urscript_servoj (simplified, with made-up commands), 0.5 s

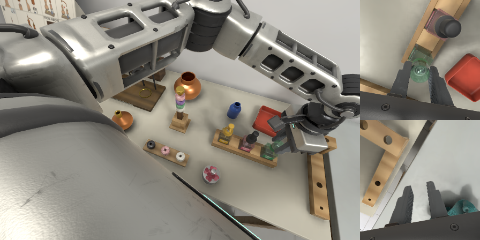R joints 78 46 -78 75 -99 90 -31, 530 -300 144, 0 0 -100, 86 -51 0, 23. L joints 88 -3 -105 78 -88 75 -160, 409 -85 98, 0 0 -100, 88 48 0, 28. Torso joints 392. Base. Head 37 57. Camera 96 42 502, 43 33 -84, 60 -80 0
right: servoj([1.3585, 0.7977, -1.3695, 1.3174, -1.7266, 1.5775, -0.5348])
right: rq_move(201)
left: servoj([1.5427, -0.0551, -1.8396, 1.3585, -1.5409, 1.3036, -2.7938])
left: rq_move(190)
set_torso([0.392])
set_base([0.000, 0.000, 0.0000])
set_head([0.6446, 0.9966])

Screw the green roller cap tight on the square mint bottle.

left: servoj([1.5464, -0.0553, -1.8396, 1.3597, -1.5370, 1.3049, -2.3446])
left: rq_move(165)
set_base([0.000, 0.000, 0.0001])
